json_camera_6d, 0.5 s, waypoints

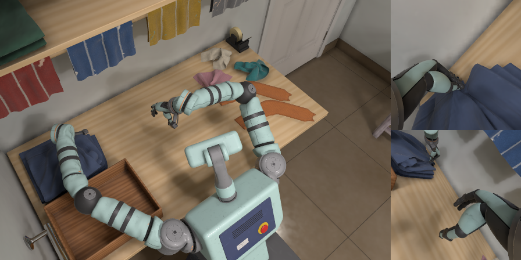R -132 -45 1296, -9 52 85, -83 -51 22, 60, tips 13 3 104, 18 76 106, 4 75 105. L -545 40 1409, -2 55 84, 60 68 -43, 0, tips 11 -42 103, 18 -36 103, 3 -47 106. Base. Camera 2052, 2 -56 -83
{"right": {"position": [-0.132, -0.045, 1.296], "rotation": [-0.549, 0.688, -0.475, -0.831, -0.511, 0.220], "gripper": 0.060, "thumb": [0.013, 0.003, 0.104], "index": [0.018, 0.076, 0.106], "middle": [0.004, 0.075, 0.105]}, "left": {"position": [-0.545, 0.040, 1.409], "rotation": [0.803, -0.488, 0.342, 0.596, 0.679, -0.430], "gripper": 0.000, "thumb": [0.011, -0.042, 0.103], "index": [0.018, -0.036, 0.103], "middle": [0.003, -0.047, 0.106]}, "base": [0.000, 0.000, 0.000]}

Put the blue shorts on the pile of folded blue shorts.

{"right": {"position": [-0.132, -0.045, 1.296], "rotation": [-0.549, 0.688, -0.475, -0.831, -0.511, 0.220], "gripper": 0.060, "thumb": [0.013, 0.003, 0.104], "index": [0.018, 0.076, 0.106], "middle": [0.004, 0.075, 0.105]}, "left": {"position": [-0.543, 0.041, 1.409], "rotation": [0.803, -0.487, 0.343, 0.596, 0.675, -0.435], "gripper": 0.000, "thumb": [0.013, -0.037, 0.102], "index": [0.018, -0.044, 0.104], "middle": [0.004, -0.051, 0.105]}, "base": [0.000, 0.000, 0.000]}
